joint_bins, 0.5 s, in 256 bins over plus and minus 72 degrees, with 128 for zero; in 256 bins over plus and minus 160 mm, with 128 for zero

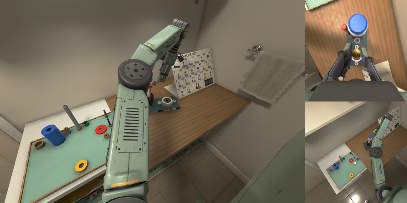R joints 23 115 99 43 80 115 47, 711 -394 1021, 10 29 -95, 94 -33 0, 24. Torso joints 604. Base. Camera 228 -45 1343, 65 -40 -64, -52 -85 0

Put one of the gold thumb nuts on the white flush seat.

119 116 130 149 130 113 115 44 128 128 128 128
